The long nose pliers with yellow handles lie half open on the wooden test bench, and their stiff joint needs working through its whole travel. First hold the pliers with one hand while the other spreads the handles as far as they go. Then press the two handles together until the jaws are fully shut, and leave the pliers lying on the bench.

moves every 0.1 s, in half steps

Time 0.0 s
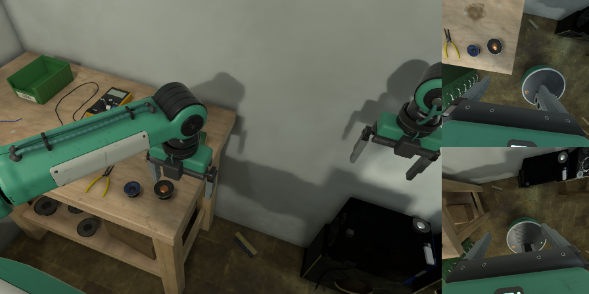C548 R597624348499600500594501465110e669567289 L488636338500600499594500466110e416580280

R502498498 L499498496
L492498500
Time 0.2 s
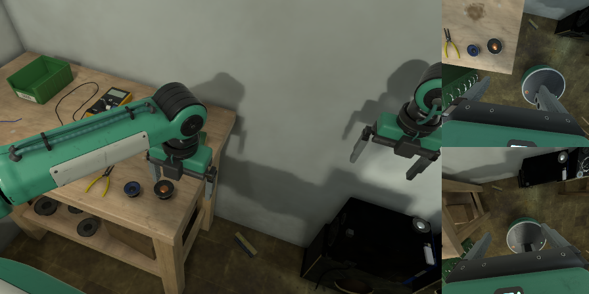C548 R597624348499600500594501465110e669567289 L488636338500600499594500466110e416580280

L481500506
L462504515
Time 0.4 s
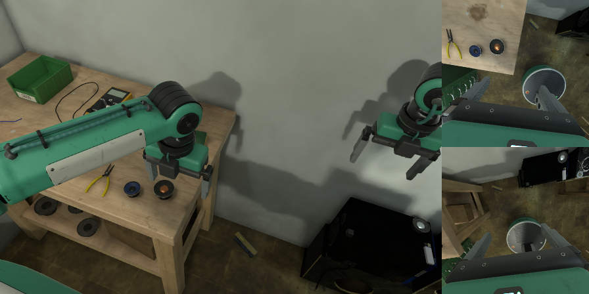C548 R597624348499600500594501465110e669567289 L485636340500600499594500466110e416578279

L441508521500502500484
L419510530502504500500
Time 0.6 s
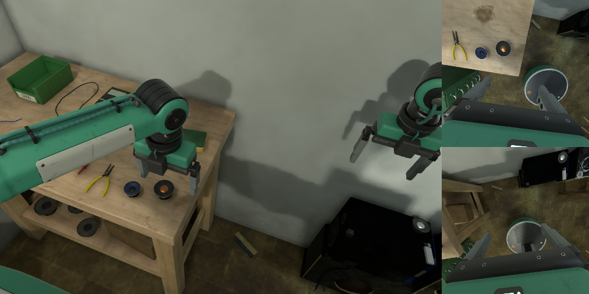C548 R597624348499600500594501465110e669567289 L478637343500600499594500465096e415574276

L404512538502504500470
L395514542500504500500
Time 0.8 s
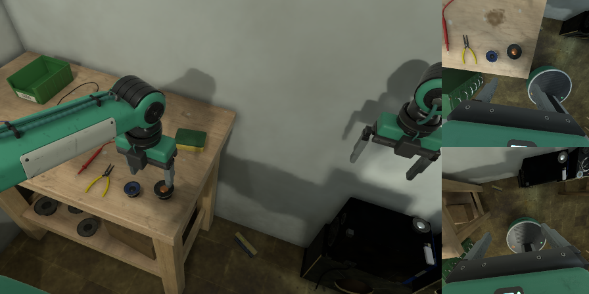C548 R597624348499600500594501465110e669567289 L467639347500600500593499464077e416569272

L387516546500504502483
L389518545502504502500
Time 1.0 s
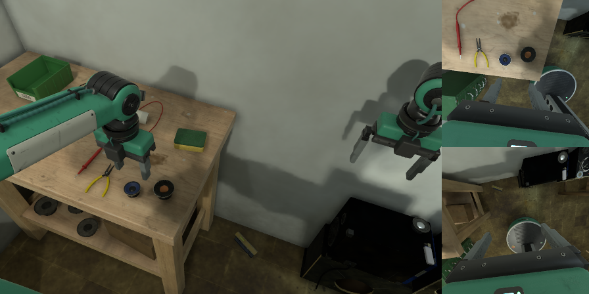C548 R597624348499600500594501465110e669567289 L455641352500600499593500462059e415568270

L387522546502504502482
L393530544500506502500
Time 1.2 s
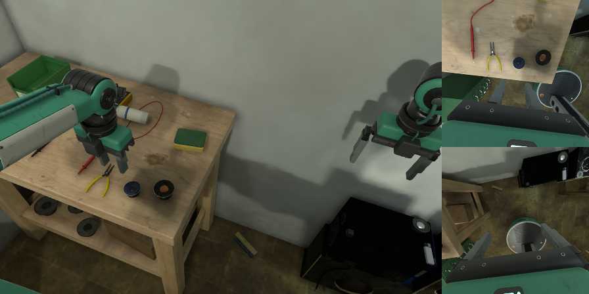C548 R597624348499600500594501465110e669567289 L444643357500600500592500461041e415568270

L397542543500506502485
L410560538502504500500
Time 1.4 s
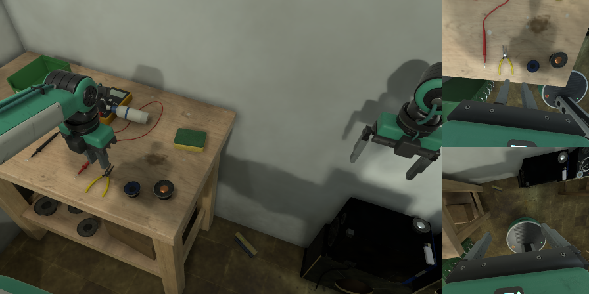C548 R597624348499600500594501465110e669567289 L433648362500600500591500459026e415572272

L423578531502504500500
L446586522
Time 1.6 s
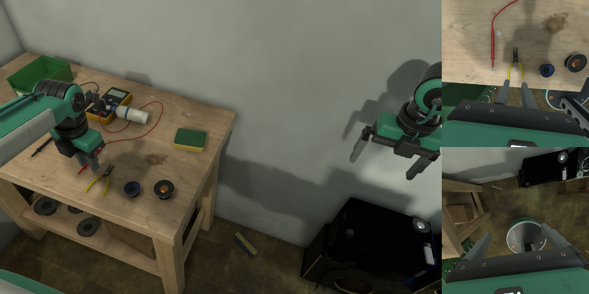C548 R597624348499600500594501465110e669567289 L425657365501600500591499458026e414576274

L468584513
L487568505
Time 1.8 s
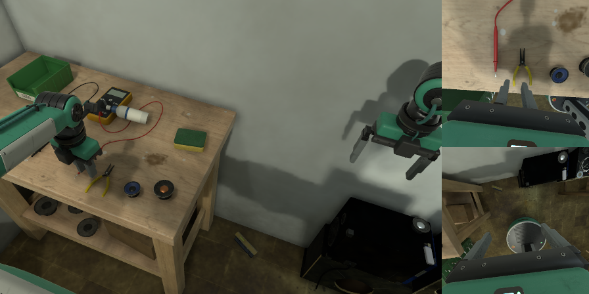C548 R597624348499600500594501465110e669567289 L422666366501600500590499457026e414581277

L496548501
L500526498
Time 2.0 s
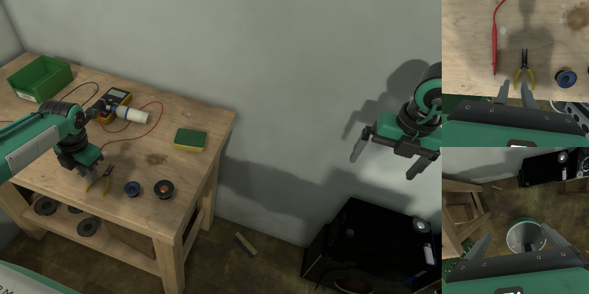C548 R597624348499600500594501465110e669567289 L422671366501600500590499457026e415583278

hold
hold
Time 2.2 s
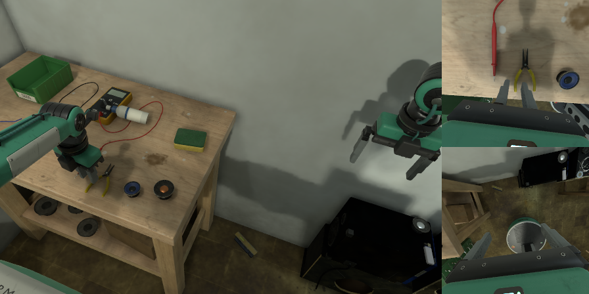C548 R597624348499600500594501465110e669567289 L422671366500600500590500457026e415583279

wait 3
L503496497
L503494495
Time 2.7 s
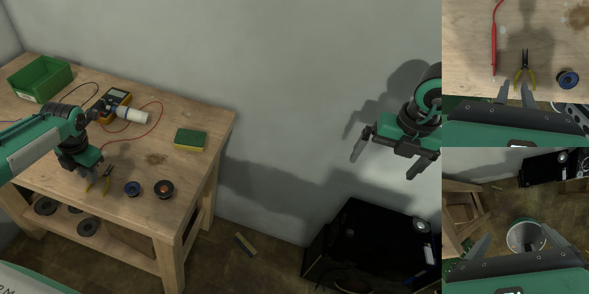C548 R597624348499600500594501465110e669567289 L422671366500600500590500457026e415583279

hold
L502496498
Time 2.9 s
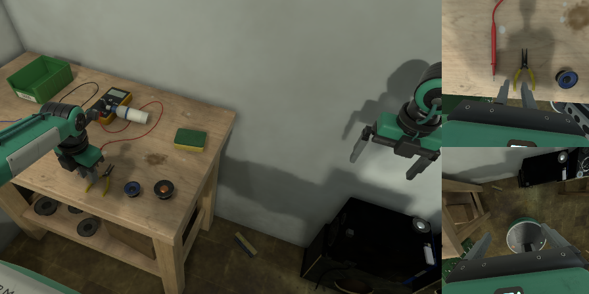C548 R597624348499600500594501465110e669567289 L422671366500600500590500457026e415583278

hold
hold
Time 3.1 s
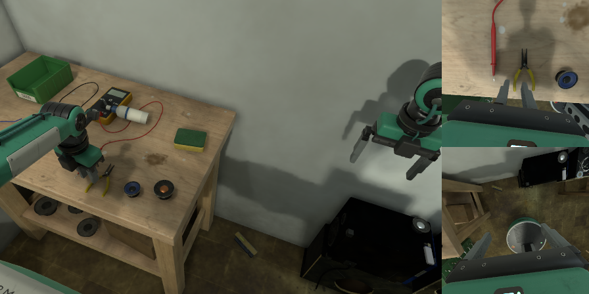C548 R597624348499600500594501465110e669567289 L422671366500600500590500457026e415583279

L502502498
L502506498
